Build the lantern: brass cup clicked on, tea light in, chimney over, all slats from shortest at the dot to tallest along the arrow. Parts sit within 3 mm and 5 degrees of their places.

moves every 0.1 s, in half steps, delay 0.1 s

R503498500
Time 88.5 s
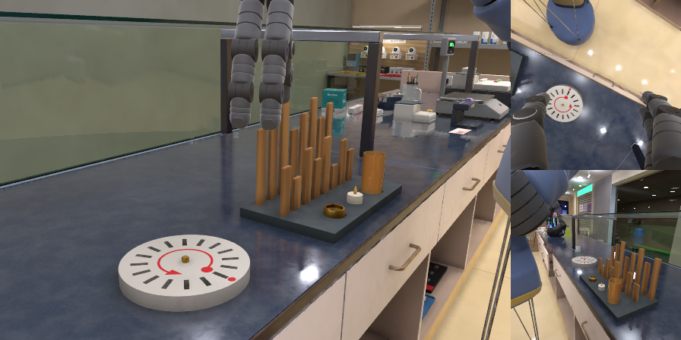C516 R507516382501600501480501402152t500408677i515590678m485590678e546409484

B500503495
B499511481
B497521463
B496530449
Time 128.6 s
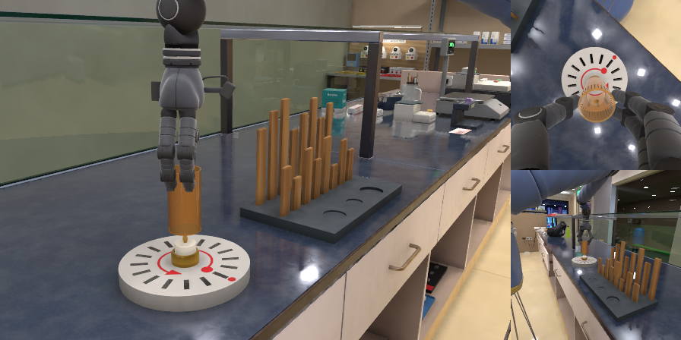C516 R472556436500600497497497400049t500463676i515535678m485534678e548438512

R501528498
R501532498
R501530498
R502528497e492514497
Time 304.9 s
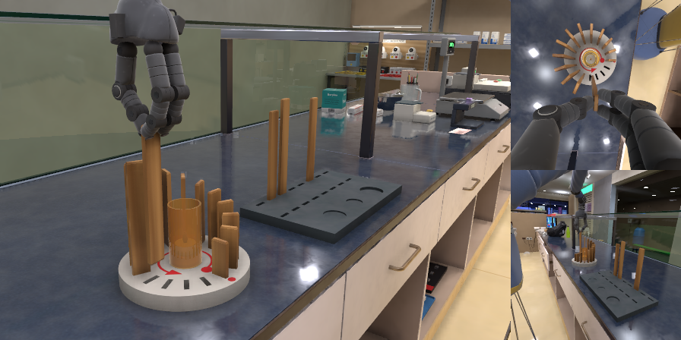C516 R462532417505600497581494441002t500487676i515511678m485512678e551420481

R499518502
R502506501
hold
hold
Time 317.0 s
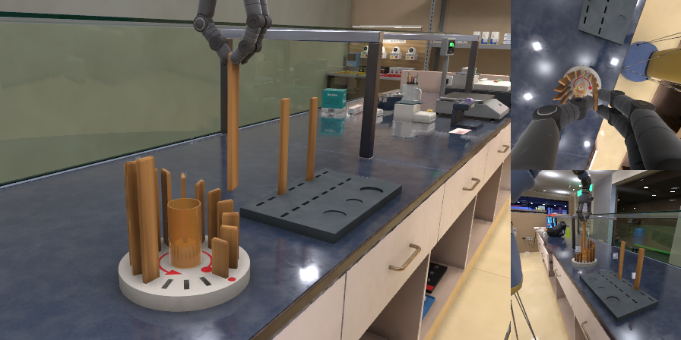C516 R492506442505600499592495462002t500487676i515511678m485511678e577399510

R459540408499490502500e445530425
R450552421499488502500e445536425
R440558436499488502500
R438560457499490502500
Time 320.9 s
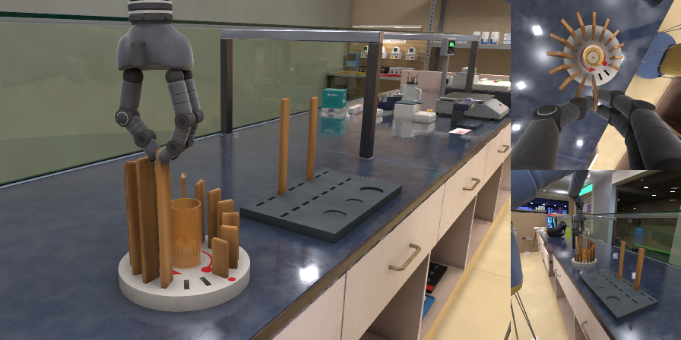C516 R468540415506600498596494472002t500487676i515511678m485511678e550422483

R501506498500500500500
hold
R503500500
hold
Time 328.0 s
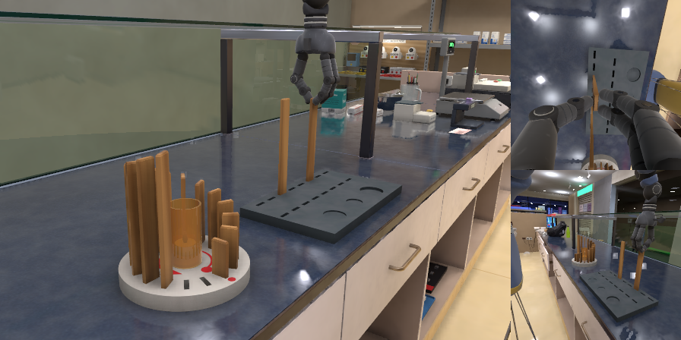C516 R542538562504600497581495442010t500483676i515515678m485515678e643421582

Rt500516493i500487495m500487495
Rt500499502i500497501m500497501
Rt500502499i500498499m500498499
Rt500509496i500493497m500493497
Rt500517491i500488494m500488494
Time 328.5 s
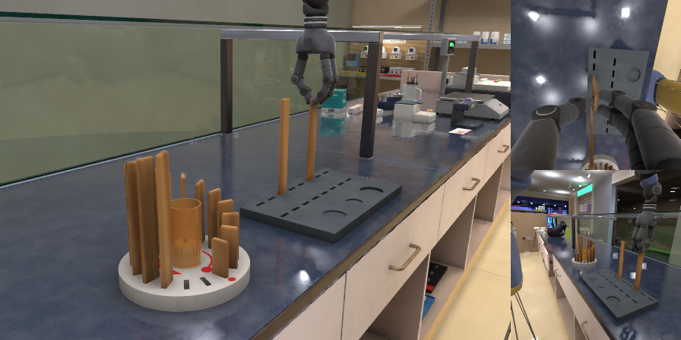C516 R542538562504600497581495442005t500485676i515512678m485512678e643421582

R500496497t500516493
R500488497t500516493m500488495
R501476496e503490492
R501458496e506482487
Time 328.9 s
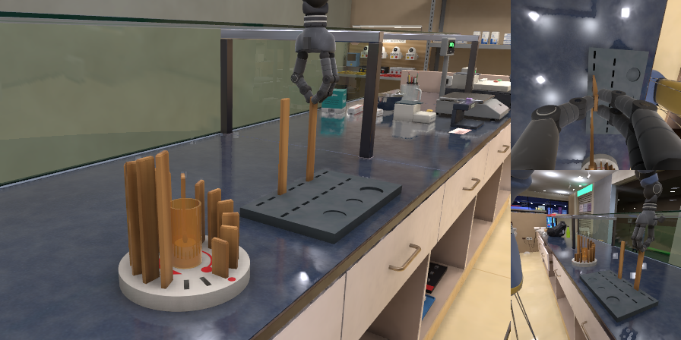C516 R542537563504600497581495442002t500487675i515512677m485512677e643421582

R499446492e506478487
R493450471500496500500e494478484
R484458450500494500500e480478479
R477466425500490500500e468478475
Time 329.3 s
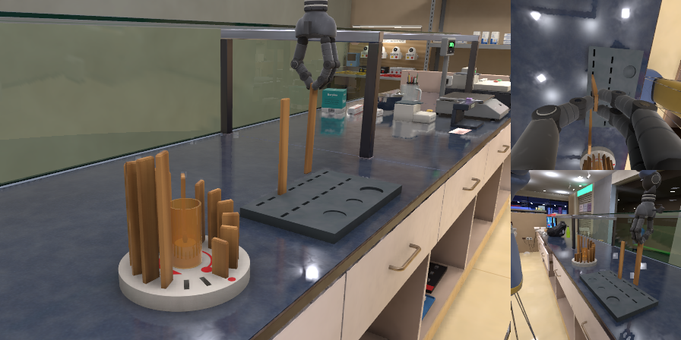C516 R541527558504600497582495443002t500487675i515512677m485512677e644415579

R471468409500488500500e459478471
R469472401500486500500e451478468
R469474398498486499500e450478467
R466474398498486499500e449480465
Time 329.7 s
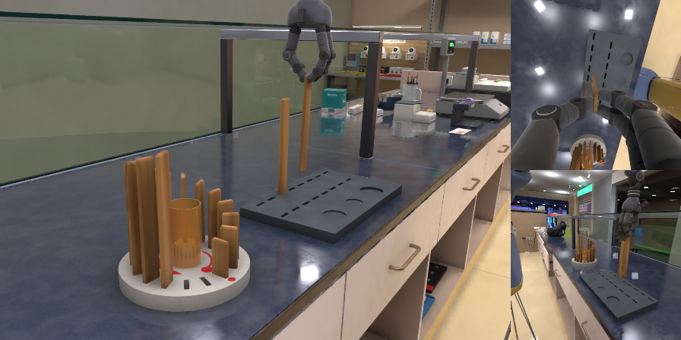C516 R534521539504600498587495451002t500487675i515512677m485512677e636409571

R467474401500486500500e449482462
R465476400499486502500e449482462
R466476398497488500500e448484459
R466476398497488500500e446486455
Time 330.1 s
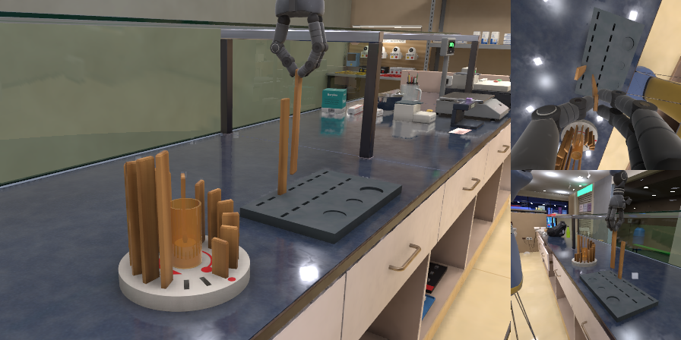C516 R526516517505600499592495461002t500487675i515512677m485512677e624403562

R465476400499486502500e446486455
R465476400499486502500e444486451
R463478399498486499500e445488447
R463478399498486499500e446490445
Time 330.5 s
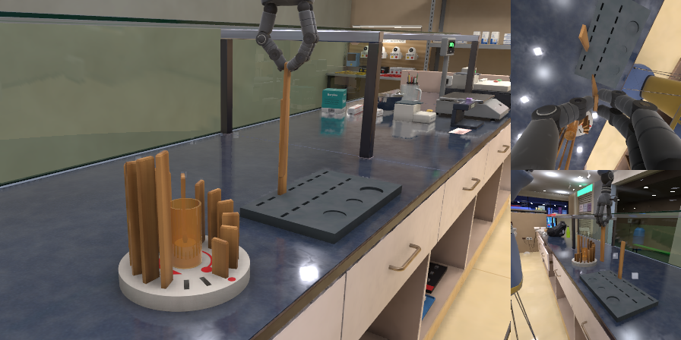C516 R518511495505600499595495471002t500487675i515512677m485512677e612398550

R465478400499486502500e450490443
R465478400499486502500e451490441
R464478402499486502500e449492437
R462480400499486502500e449494433
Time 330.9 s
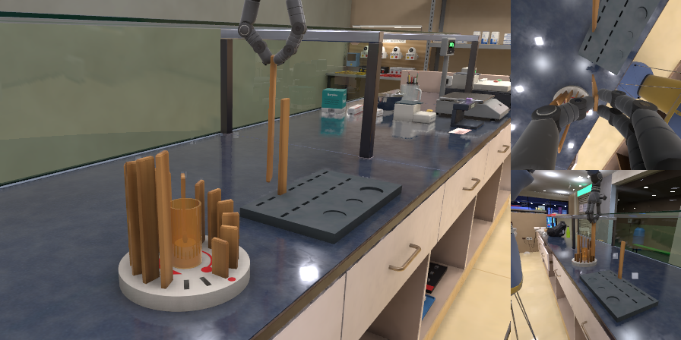C516 R510507473505600499598495481002t500487675i515512677m485512677e600395535

R463482399500486500500e450496428
R463484399500486500500e451498427
R459488401499486502500e452502425
R457496401499486502500e451508424
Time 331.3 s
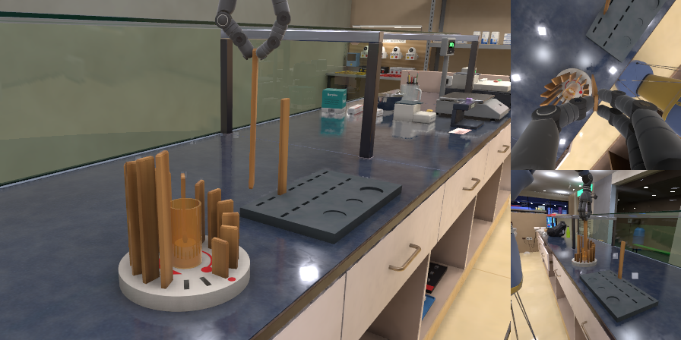C516 R501503451505600500600495492002t500487675i515512677m485512677e588393518

R455506403499486502500e447514422
R452522408499486502500e443520424
R450536414499486502500
R451550424499486502500
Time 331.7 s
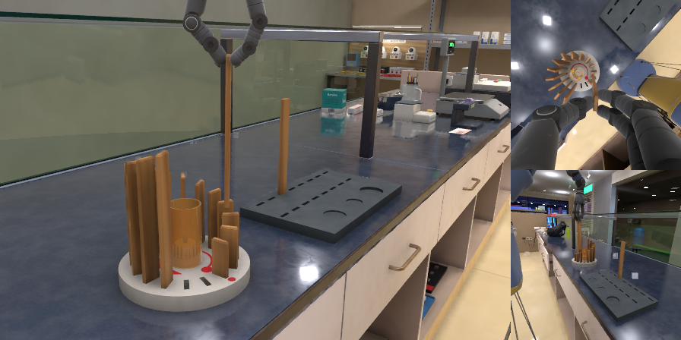C516 R490507431505600500600495503002t500487675i515512677m485512677e577395499

R453562435499486502500
R459566447499488502500
R467564460499490502500
R478554475500494503500
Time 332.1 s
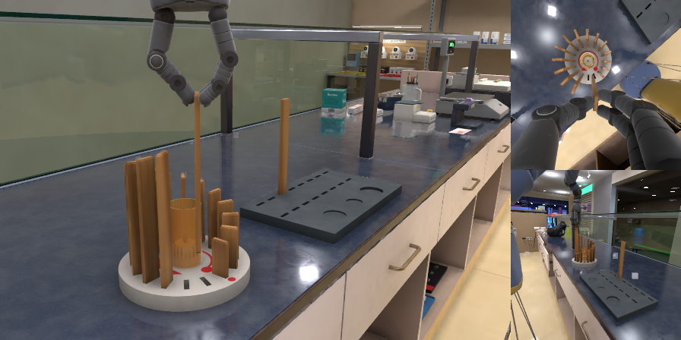C516 R480521417506600501599494513002t500487675i515512677m485512677e565404485

R490546486500496503500
R496532495
R501518498
R502506501
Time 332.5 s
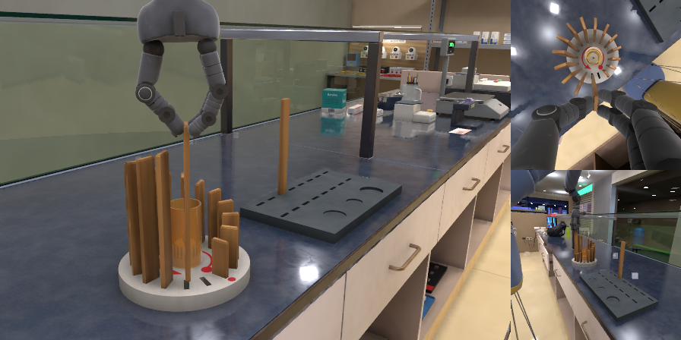C516 R477530415505600501599495516002t500487675i515512677m485512677e559410482

hold
hold
hold
hold
hold
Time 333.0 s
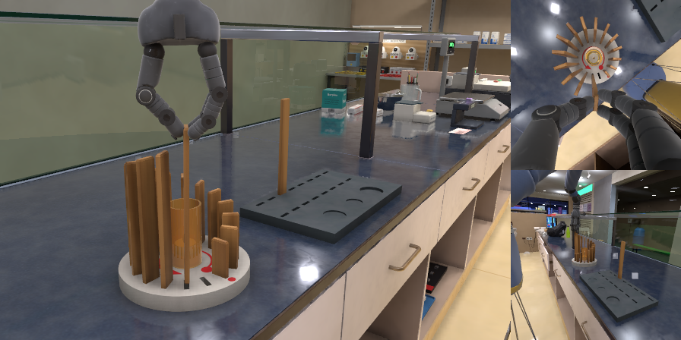C516 R477531415505600501599495516002t500487675i515512677m485512677e558411482

R504498501
hold
R503498500
hold
hold
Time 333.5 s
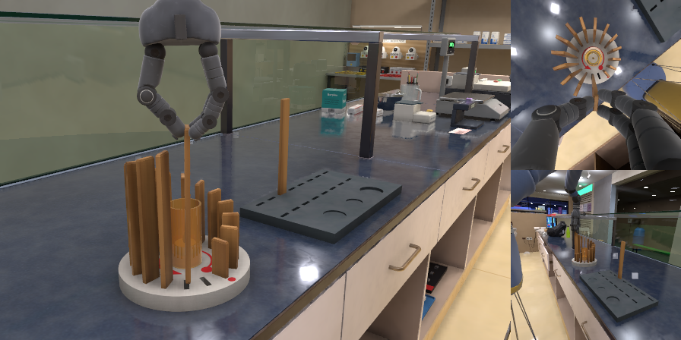C516 R477531415505600501599495516002t500487675i515512677m485512677e558411483

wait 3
R500500500
R498500499
R496500499500502497500
R496502499
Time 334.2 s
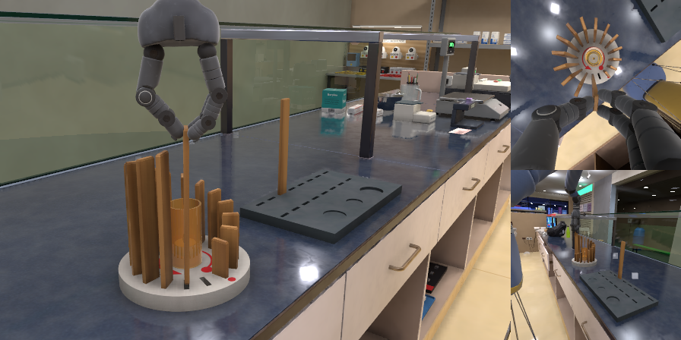C516 R477531415505600501599495516002t500487675i515512677m485512677e558411483

R497502500
R498500499
hold
hold
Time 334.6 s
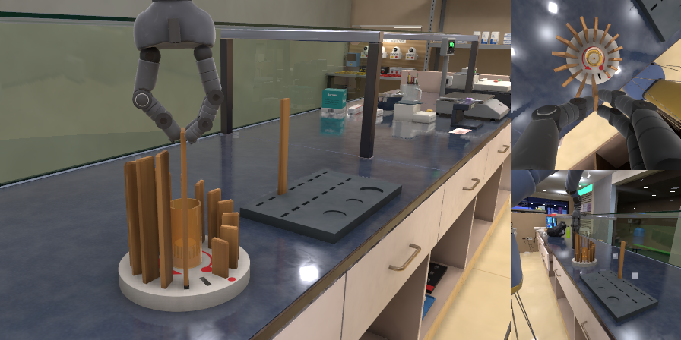C516 R476532415506600501599494515002t500487675i515512677m485512677e557412482

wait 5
R503498500
R503500500
R503502500
R503504500
R501504498
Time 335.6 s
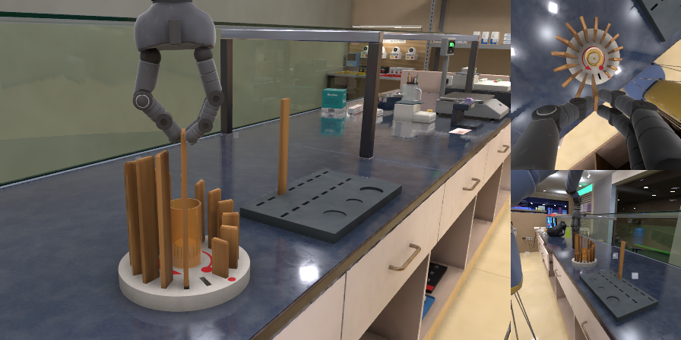C516 R476532415506600501599494515002t500487675i515512677m485512677e557412482

R501502498
R503502500
R503504500
R501508498
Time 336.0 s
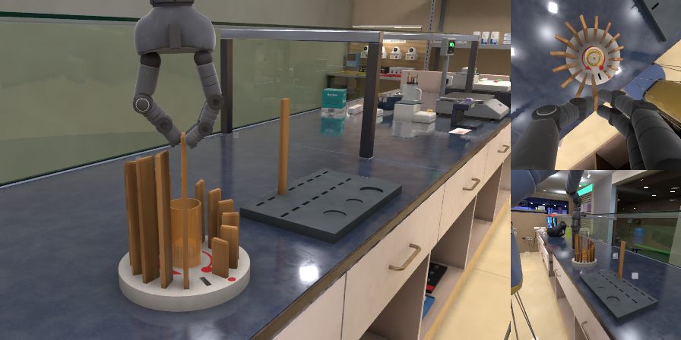C516 R476534415506600501599494515002t500487675i515512677m485512677e556413482

R501508498
R501508498
R501508498
R501508498e496506495
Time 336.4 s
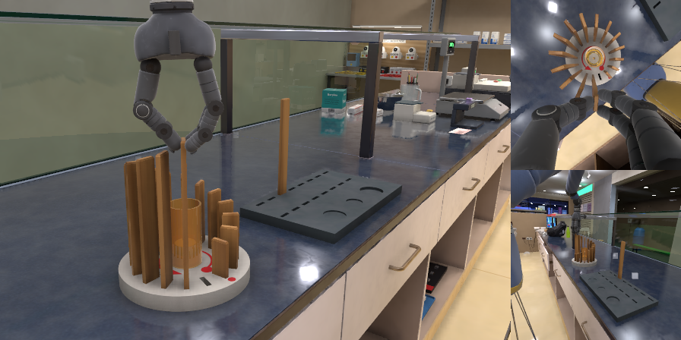C516 R476536415506600501599494515002t500487675i515512677m485512677e555414483

R500506500
R503504500
R503502500
hold
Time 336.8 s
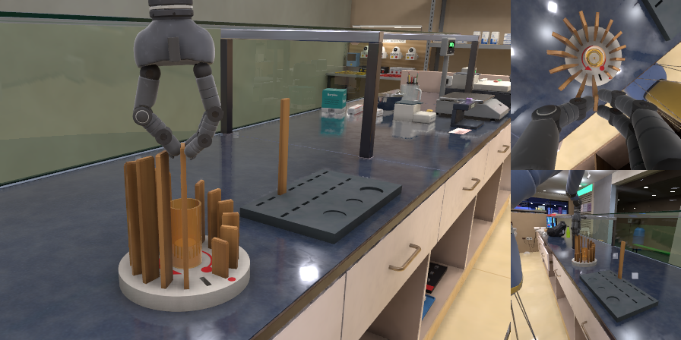C516 R476538415506600501599494515002t500487675i515512677m485512677e555415482

hold
Rt500512495i500492497m500491496
R501496498t500504498i500497499m500497499
R501494498t500499500i500501500m500501500
R502492497
R505488493t500499500i500501500m500501500
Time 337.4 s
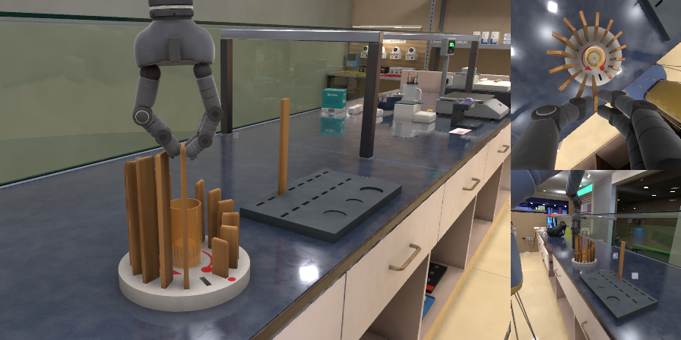C516 R476538415506600501599494515004t500486675i515513677m485513677e555415482

R503486492t500498500i500502500m500502500
R502482494t500494500i500506500m500506500
R503478495t500493500i500507500m500507500
R502472497t500495501i500506501
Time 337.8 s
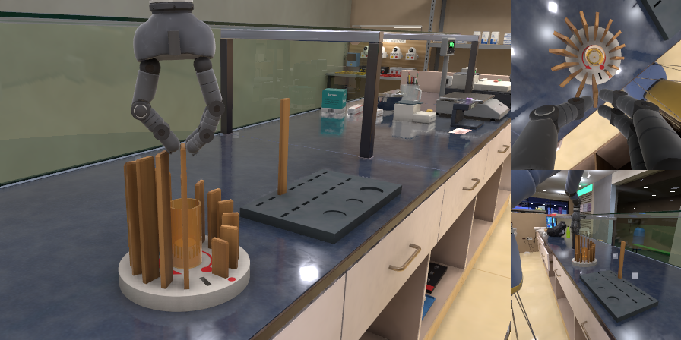C516 R476535414506600501599494515010t500483675i515515677m485515677e556413481

R503468502t500497501m500503501
R513468526500506500500
R523472555501510498500
R532478581498514499500
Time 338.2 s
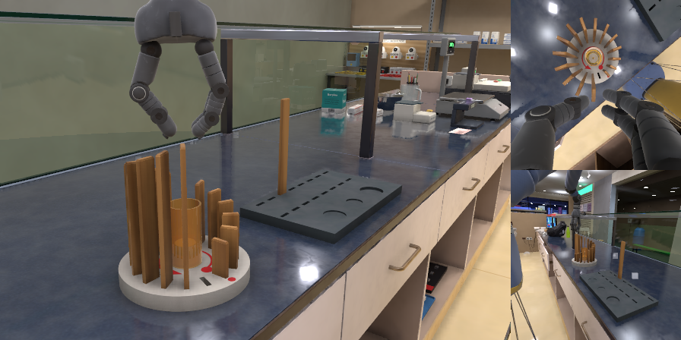C516 R477529416506600501599494513021t500478676i515521678m485521678e559410483

R537486597498518499500e532486591
R542490605500520500500
R542492600501520498500
R541494599501520498500
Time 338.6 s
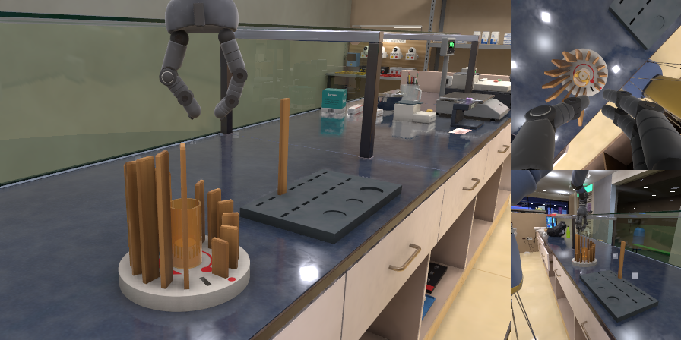C516 R484526437506600499600494501021t500478676i515521678m485521678e567406503

R538494600501518498500
R539494601503518500500e547494579
R538494600502520501500e551494574
R538494600500520500500e552500573
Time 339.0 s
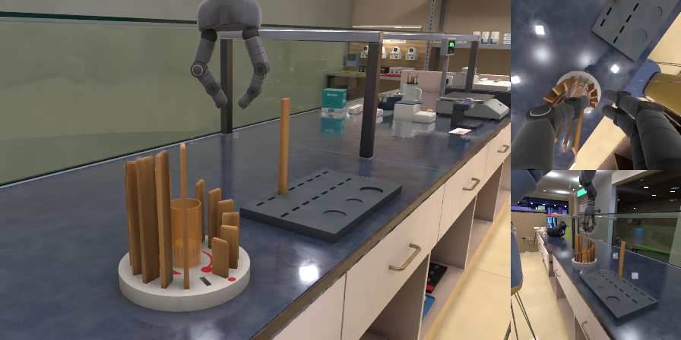C516 R493525460506600498599494486021t500478676i515521678m485521678e577405523

R538494600501518498500
R539494601503518500500
R539494598503520500500
R539494598501520498500e556504559
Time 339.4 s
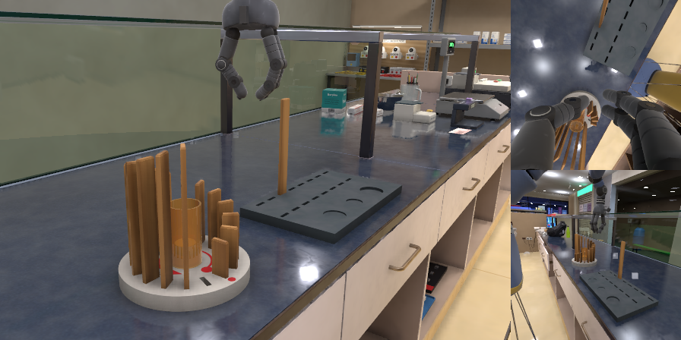C516 R502524483505600498596495471021t500478676i515521678m485521678e591405540

R538494600501518498500e559502556
R541494599503518500500e559506556
R538494600503520500500e558510553
R538496600503520500500e558510550
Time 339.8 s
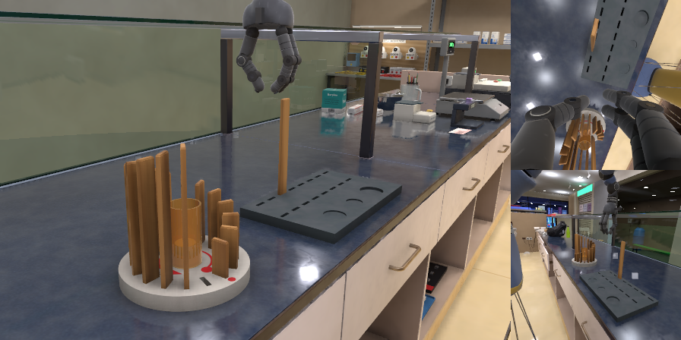C516 R511523506504600497590495457021t500478676i515521678m485521678e605406554

R536498596501518498500e554512545
R532504583501516498500e546514539
R527510566503512500500e534516531
R516512536503508500500e515514520
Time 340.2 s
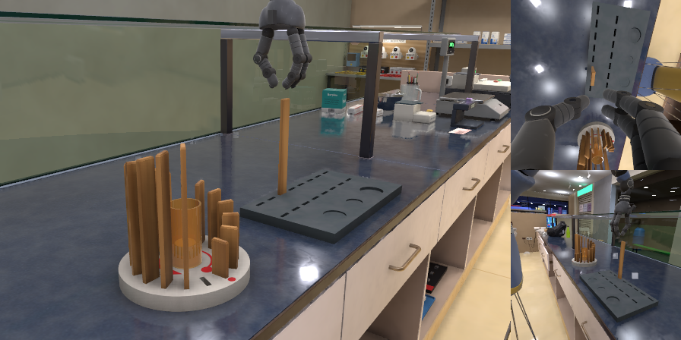C516 R519524528504600496583494445021t500478676i515521678m485521678e618409564

R506514512e499512512
R502510501e495508507
Re498504503
hold
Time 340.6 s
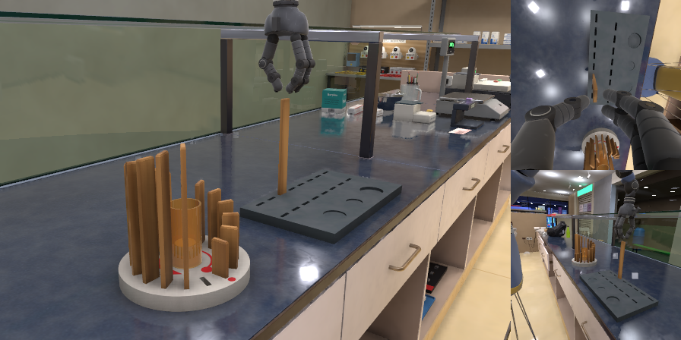C516 R521527533504600497581495442021t500478676i515521678m485521678e620411567

hold
hold
hold
R497496493
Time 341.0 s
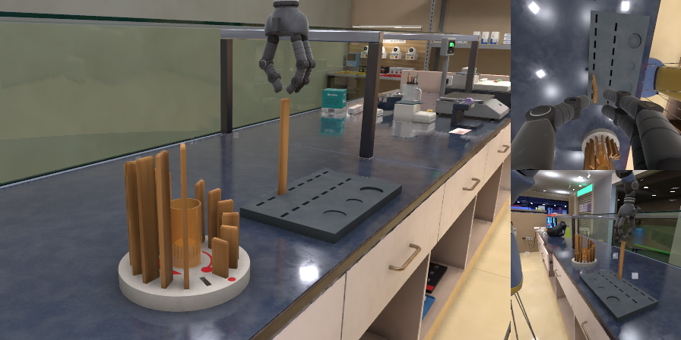C516 R521527533504600497581495442021t500478676i515521678m485521678e620411567

hold
hold
hold
hold
hold
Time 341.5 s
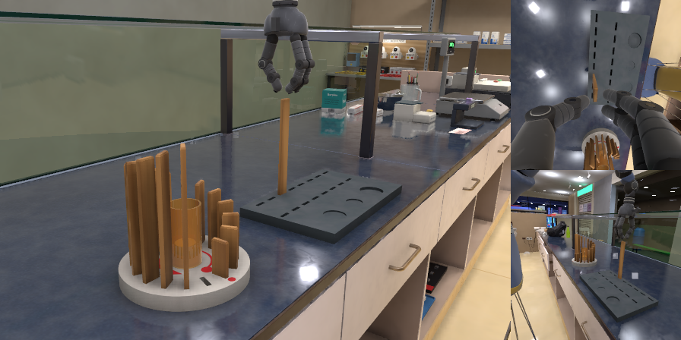C516 R520527533504600497581495442021t500478676i515521678m485521678e620410567

hold
R501510496t500501500i500498500m500498500
R502524497t500505499i500496499m500495499
R502530497t500502499i500498499m500498499
R502528497t500507498i500494498m500494498
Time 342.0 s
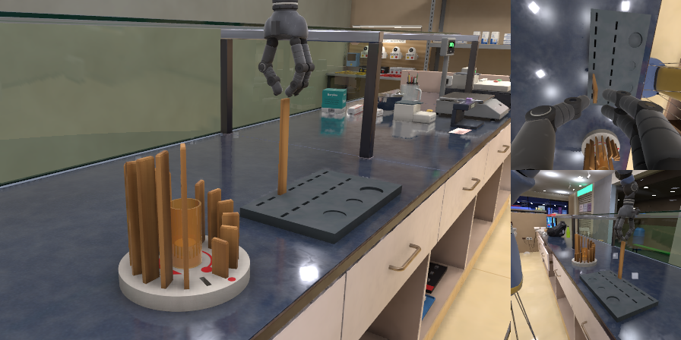C516 R521530533504600497581495442018t500479676i515520678m485520678e619412568

R501520498t500500501i500499500m500499500
R502512497t500505499i500495499m500495499
R502504497t500497501i500503501m500502501
Rt500498501i500502501
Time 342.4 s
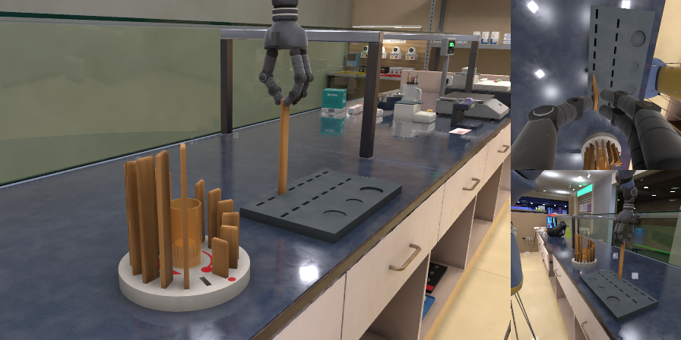C516 R521535533504600497581495442011t500482676i515516677m485516677e618415569

Rt500501501i500499501m500498501
Rt500503501i500497501
Rt500504500i500496500m500496500
Rt500504500i500495500m500495500
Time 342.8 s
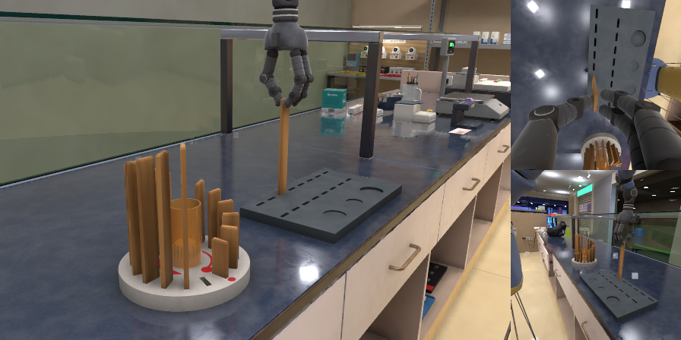C516 R521535533504600497581495442010t500483676i515516678m485515678e618415569

Rt500505500i500495500m500495500
Rt500499500i500499500m500500501
R501498496t500506497i500496498m500496498
Rt500513493i500490495m500490495
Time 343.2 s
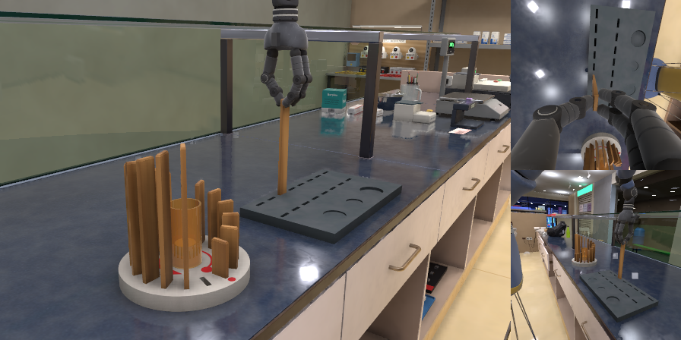C516 R521535533504600497581495442006t500484677i515513679m485513679e618415569

R500496497t500520491i500486494m500486493
R501488498t500518492
R502476497
R501460496m500486494e510482490
